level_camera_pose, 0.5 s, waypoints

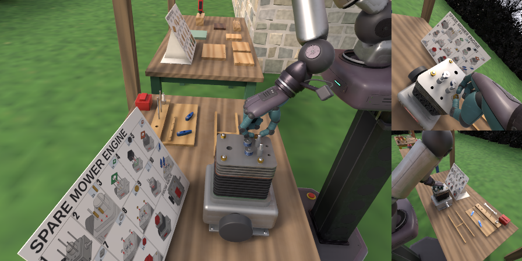R 169 410 538, 0 100 0, -98 0 -18, 4, tips 18 33 106, 18 62 108, 7 43 72, -10 40 62, -22 40 56. Base. Camera 628, 1 59 81, 100 -3 0
R542602384500600500402500482004t500500500i500500500m500500500r500500500l500500500 B500500500

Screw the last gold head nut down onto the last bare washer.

R542602384500600500400500491001t500502500i501494499m500500502r500500505l501499503
